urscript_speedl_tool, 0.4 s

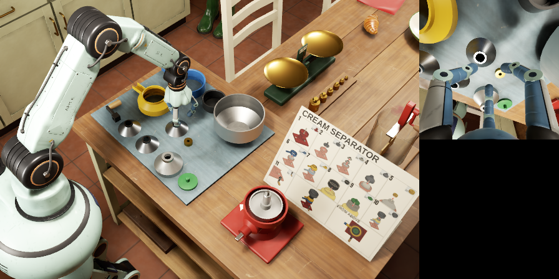R -109 1200 1055, 1 100 0, 76 -1 -65, 48, tips 0 -32 147, 28 16 147, -27 16 146. Base. Camera 1303, 0 78 62, 100 0 0

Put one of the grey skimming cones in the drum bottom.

speedl(in_tool([0.017, -0.072, 0.056, 0.02, -0.01, 0.00]), a=5)
rq_move(168)
set_thumb([0.000, 0.000, 0.000])
set_index([0.000, 0.000, 0.000])
set_middle([0.000, 0.000, 0.000])
set_base([0.000, 0.000, 0.000])
